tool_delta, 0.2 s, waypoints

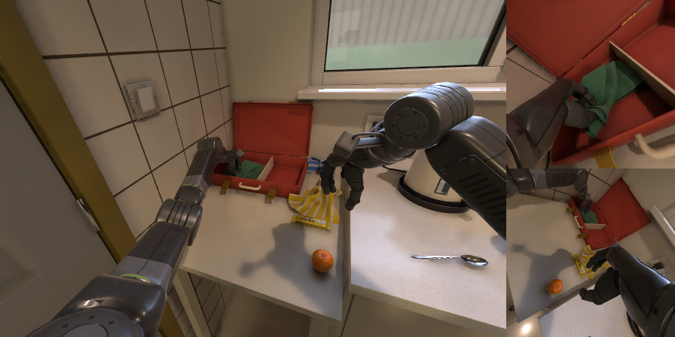R 164 284 354, 0 100 0, -32 0 95, 46, tips 15 17 124, 24 77 125, 6 78 125, -10 40 66, -21 39 60. L -109 464 775, 5 99 13, -35 13 -93, 2, tips 16 -40 123, 23 -57 125, 6 -56 124, -10 -43 56, -22 -42 51. Base. Head 42 25. Camera 1337, -4 50 87, 100 7 0

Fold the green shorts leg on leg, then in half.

R500500500500500500499t500500500i500500500m500500500l500500500 L500506501495500501498t501484493i498509497m499507497r500500500l500500500 B500500500
